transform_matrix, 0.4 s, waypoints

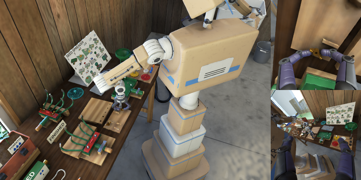R 339 -124 1351, 7 91 -40, 86 -26 -44, 126, tips 0 -74 146, 0 74 147. L 210 402 826, 0 0 -100, 33 94 0, 24, tips 0 21 130, 0 -20 130. Base. Camera -689 665 1955, 66 -27 -71, -39 -92 -1
right matrix: 0.502 0.862 0.071 0.339 0.317 -0.260 0.912 -0.124 0.805 -0.436 -0.404 1.351; gripper: 0.126; thumb: 0.000 -0.074 0.146; index: 0.000 0.074 0.147
left matrix: -0.944 0.329 0.002 0.210 0.329 0.944 0.001 0.402 -0.002 0.002 -1.000 0.826; gripper: 0.024; thumb: 0.000 0.021 0.130; index: 0.000 -0.020 0.130
base: 0.000 0.000 0.000

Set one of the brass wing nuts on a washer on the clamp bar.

right matrix: 0.502 0.862 0.071 0.339 0.316 -0.260 0.913 -0.124 0.805 -0.436 -0.403 1.351
left matrix: -0.945 0.328 0.003 0.210 0.328 0.945 0.002 0.402 -0.003 0.003 -1.000 0.826; gripper: 0.013; thumb: 0.000 0.015 0.130; index: 0.000 -0.015 0.130
